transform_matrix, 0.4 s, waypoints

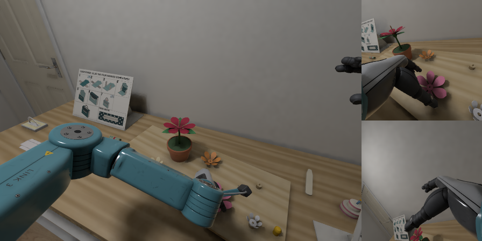R 502 -211 457, 26 97 -3, 94 -24 23, 96, tips 15 -12 123, 21 106 124, 4 106 125. L 493 -16 79, 22 -39 -89, -87 -50 0, 62, tips 15 7 125, 15 -97 126, 6 -44 74. Base. Camera 168 20 550, 82 19 -54, 22 -97 0
right matrix: -0.218 0.941 0.258 0.502 0.086 -0.245 0.966 -0.211 0.972 0.232 -0.027 0.457; gripper: 0.096; thumb: 0.015 -0.012 0.123; index: 0.021 0.106 0.124; middle: 0.004 0.106 0.125
left matrix: 0.447 -0.866 0.223 0.493 -0.773 -0.500 -0.391 -0.016 0.450 0.002 -0.893 0.079; gripper: 0.062; thumb: 0.015 0.007 0.125; index: 0.015 -0.097 0.126; middle: 0.006 -0.044 0.074
base: 0.000 0.000 0.000

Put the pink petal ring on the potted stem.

left matrix: 0.444 -0.868 0.223 0.499 -0.774 -0.497 -0.392 -0.024 0.451 0.001 -0.893 0.044; thumb: 0.015 0.008 0.124; index: 0.015 -0.101 0.125
